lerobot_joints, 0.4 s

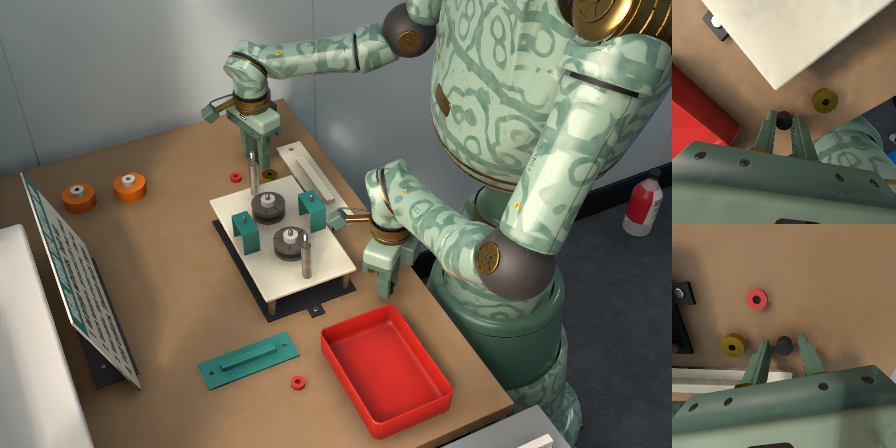R joints 14 -1 17 69 146 96 -74, 394 -313 12, 0 0 -100, 49 -87 0, 37. L joints 26 22 -84 93 54 -90 66, 233 71 20, 0 0 -100, -60 -80 0, 21. Torso joints 496. Base. Camera 516 972 1059, -15 -71 -69, -98 21 0
{"right_j1.pos": 14.0, "right_j2.pos": -1.3, "right_j3.pos": 16.5, "right_j4.pos": 68.7, "right_j5.pos": 146.4, "right_j6.pos": 95.9, "right_j7.pos": -73.8, "right_grip.pos": 34, "left_j1.pos": 26.2, "left_j2.pos": 22.3, "left_j3.pos": -84.4, "left_j4.pos": 93.5, "left_j5.pos": 53.8, "left_j6.pos": -89.7, "left_j7.pos": 66.3, "left_grip.pos": 19, "t1.pos": 496.2, "forward.pos": 0.0, "left.pos": 0.0, "turn_left.pos": 0.0}

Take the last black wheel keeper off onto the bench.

{"right_j1.pos": 14.2, "right_j2.pos": -1.3, "right_j3.pos": 16.8, "right_j4.pos": 67.9, "right_j5.pos": 146.7, "right_j6.pos": 95.0, "right_j7.pos": -73.7, "right_grip.pos": 34, "left_j1.pos": 26.0, "left_j2.pos": 21.6, "left_j3.pos": -84.6, "left_j4.pos": 91.0, "left_j5.pos": 52.8, "left_j6.pos": -87.5, "left_j7.pos": 64.9, "left_grip.pos": 34, "t1.pos": 496.0, "forward.pos": -0.1, "left.pos": 0.0, "turn_left.pos": 0.0}
